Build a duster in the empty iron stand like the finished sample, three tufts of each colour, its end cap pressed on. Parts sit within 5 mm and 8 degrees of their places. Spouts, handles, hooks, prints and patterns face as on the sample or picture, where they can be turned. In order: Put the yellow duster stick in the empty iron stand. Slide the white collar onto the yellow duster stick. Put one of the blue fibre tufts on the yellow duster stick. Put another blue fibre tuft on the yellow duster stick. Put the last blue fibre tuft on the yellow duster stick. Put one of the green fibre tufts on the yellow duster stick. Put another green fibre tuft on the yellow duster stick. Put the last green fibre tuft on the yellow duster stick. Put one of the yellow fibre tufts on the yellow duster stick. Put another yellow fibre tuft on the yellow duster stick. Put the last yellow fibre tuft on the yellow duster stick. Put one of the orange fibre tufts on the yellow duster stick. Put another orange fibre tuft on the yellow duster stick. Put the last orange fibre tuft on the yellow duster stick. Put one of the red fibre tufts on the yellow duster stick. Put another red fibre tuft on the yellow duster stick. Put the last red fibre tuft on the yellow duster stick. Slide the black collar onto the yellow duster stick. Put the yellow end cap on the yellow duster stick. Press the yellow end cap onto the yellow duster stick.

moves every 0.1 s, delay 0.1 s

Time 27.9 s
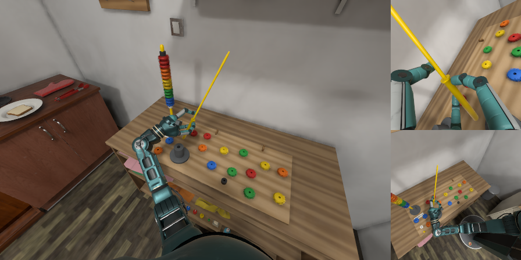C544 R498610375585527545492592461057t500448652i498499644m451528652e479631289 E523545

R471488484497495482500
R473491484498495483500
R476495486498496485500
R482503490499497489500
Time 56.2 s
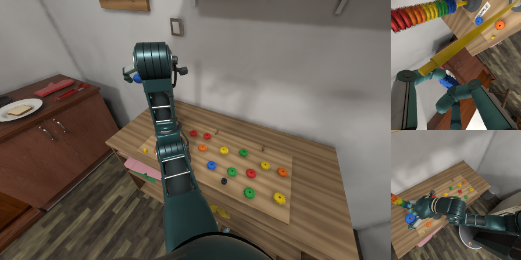C544 R458554370447568551466538414048t500470642i481489599m461522653e484587322 E523545

R540473501494483494500
R543484501492484496500
R541492501490487498500
R532500500492491499500
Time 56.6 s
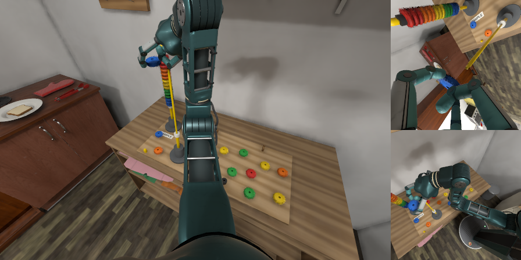C544 R474542370442575532491534406048t500470642i481489599m461522653e505570328 E523545

R521504499494494500500
R509504499
hold
hold
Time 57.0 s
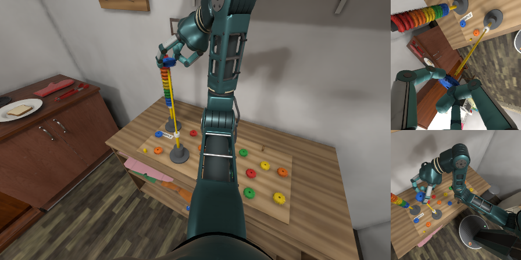C544 R484542370440578519501525403048t500470642i481489599m461522653e516566327 E523545

hold
R499504501
R498508502
R498510501
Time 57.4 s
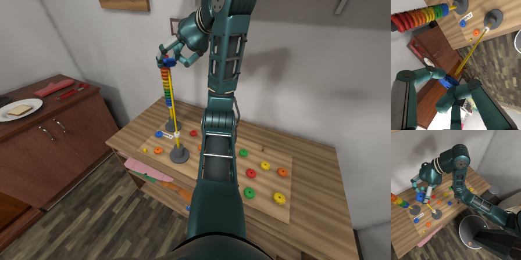C544 R484543370440578520501525403048t500470642i481489599m461522653e516567327 E523545

R499509500
R500509500
R500508500
R500508500
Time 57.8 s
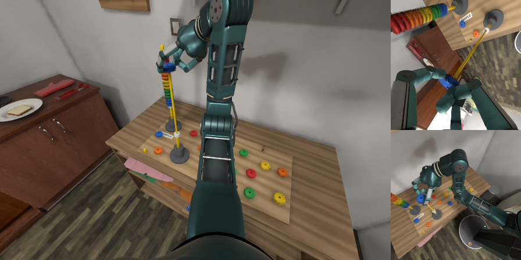C544 R483547370440578520501525403048t500470642i481489599m461522653e516571327 E523545

R500507500
R500504500
hold
hold
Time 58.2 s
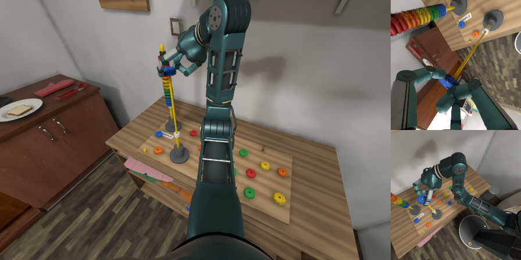C544 R483550370440578520501525403048t500470642i481489599m461522653e516573327 E523545

R500509500499501500500
R500519499499503500500
R500532499500504500500
R500541499500506500500
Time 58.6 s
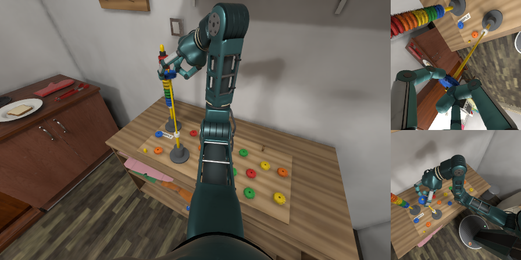C544 R483553370441578520499524403048t500470642i481489599m461522653e515577327 E523545

R500549499499507500500
R500552498499507500500
R500554498499507500500
R500555498499508500500
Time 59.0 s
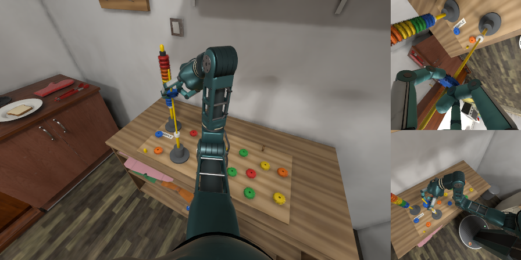C544 R483573370443578525490524403048t500470642i481489599m461522653e513596322 E523545

R499555498499508500500
R499555498500507500500
R499554499500507500500
R500553499499508500500
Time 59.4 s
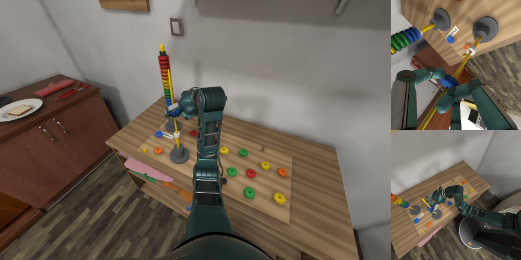C544 R483596369445578531479523405048t500470642i481489599m461522653e509616310 E523545

R500547499499507500500
R499540498500506500500
R500528499500504500500
R500519499500503500500
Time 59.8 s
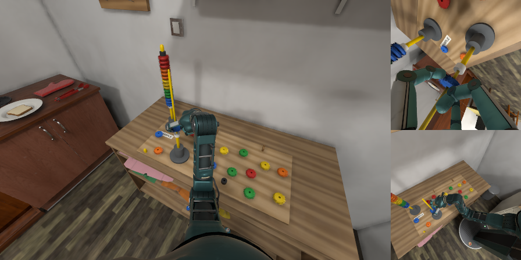C544 R483616369449578536470522407048t500470642i481489599m461522653e506630296 E523545

R500509500
hold
hold
Rt500490502m492505500
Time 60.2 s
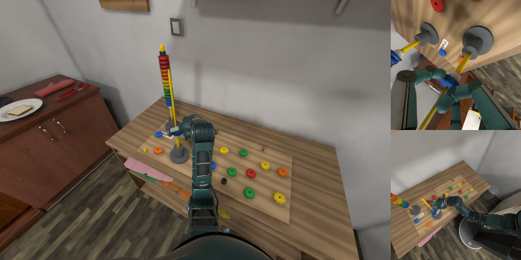C544 R483621369450578537467522408048t500470642i481489599m461522653e506633293 E523545

Rt500486505
Rt500486505m491505501
Rt500489502m493504499
Rt500496500m497502499
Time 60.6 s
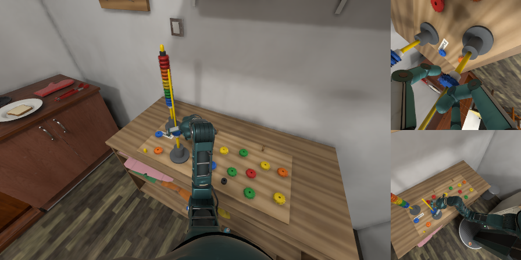C544 R483621369450578537467522408062t500457647i481489599m454526654e506633293 E523545

Rt500500499
Rt500502499
Rt500502499
hold
Rt500501499
Rt500501499
Rt500501499
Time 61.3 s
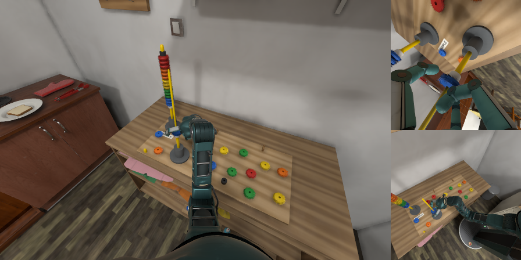C544 R483621369450578537467522408065t500455645i481489599m451528653e506633293 E523545

R501500499t500501499
R506500493
R511500484t500501500
R513501470499501500500
R510504459499502500500
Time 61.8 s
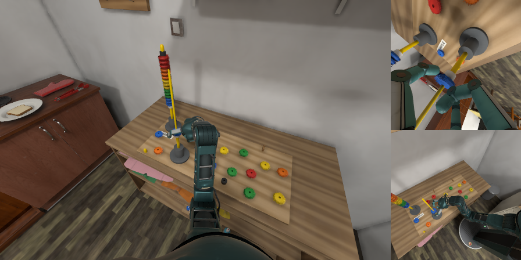C544 R486621364450578537467522408064t500457644i481489599m451528653e507634291 E523545

R493509455498504502500
R474513458496505503500
R458515469497504502500
R449516483499502500500
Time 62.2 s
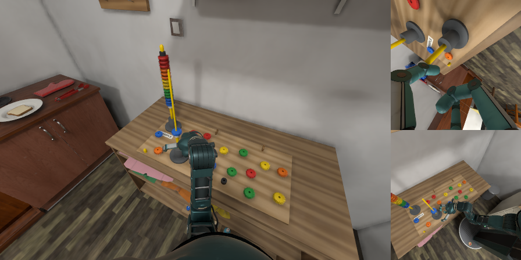C544 R480625347450578538461518410064t500457644i481489599m451528653e505641280 E523545

R447518499500503498500
R449520512500505496500
R452522522500505495500
R455523529501506494500
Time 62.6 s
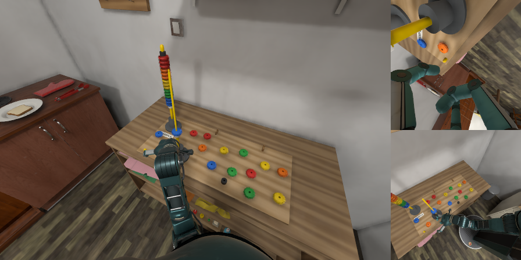C544 R459633348455580540457520412064t500457644i481489599m451528653e494643273 E523545

R460523534502506494500
R463522538502505494500
R469520544503504495500
R476518549504504496500
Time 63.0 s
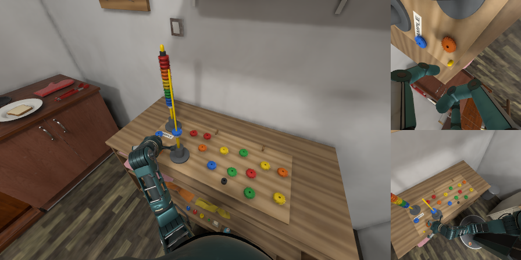C544 R443642362465583544452525416064t500457644i481489599m451528653e484640276 E523545

R486515553503504499500
R495513556503504501500
R506511558502504503500
R513511556502504505500
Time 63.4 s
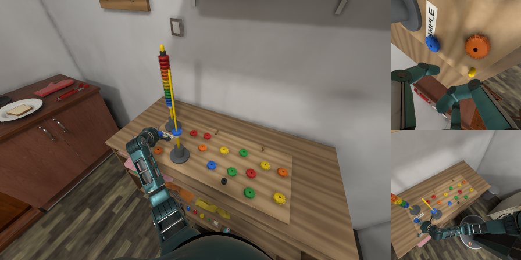C544 R437649384470582549449529419064t500457644i481489599m451528653e478632287 E523545

R520511551501505507500
R523513543501505507500
R520513530501503505500
R514513517500502503500
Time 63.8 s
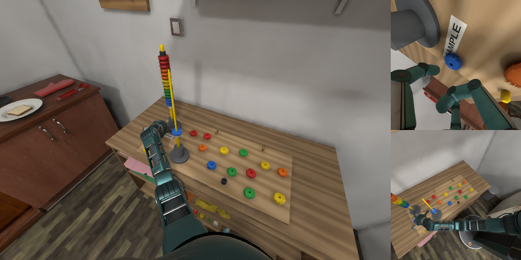C544 R444654403466579552442526423064t500457644i481489599m451528653e479623299 E523545

R508508507
hold
hold
hold
hold
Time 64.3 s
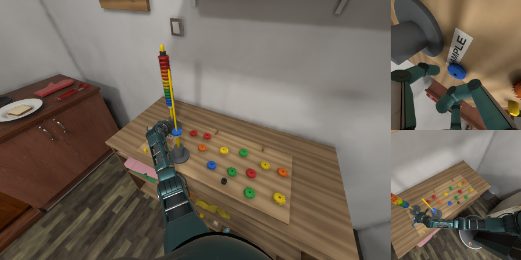C544 R446657406465578552441525423064t500457644i481489599m451528653e481621302 E523545

hold
R501500501
hold
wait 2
R500508499
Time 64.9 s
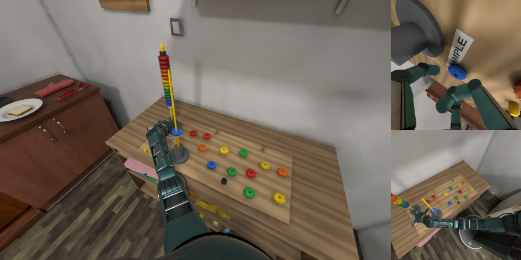C544 R447657406465578552441525423064t500457644i481489599m451528653e481621302 E523545

R499517499
R499522499
R499519500
R500512500
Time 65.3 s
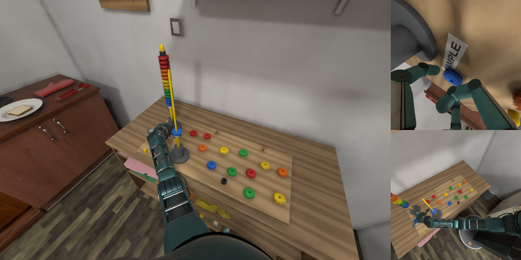C544 R447662406465578552441525423064t500457644i481489599m451528653e481621302 E523545

hold
hold
Rt500505499m508495500
Rt500511499
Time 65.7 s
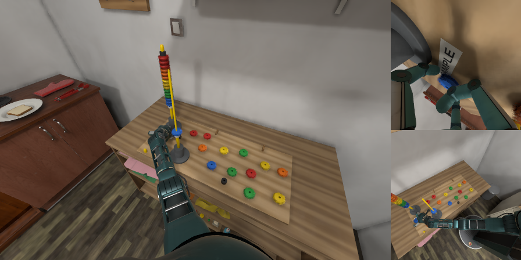C544 R447665406465578552441525423064t500457644i481489599m451528653e481621302 E523545

Rt500511499m508495500
Rt500508499m507496500
Rt500506498m507496500
Rm506496500
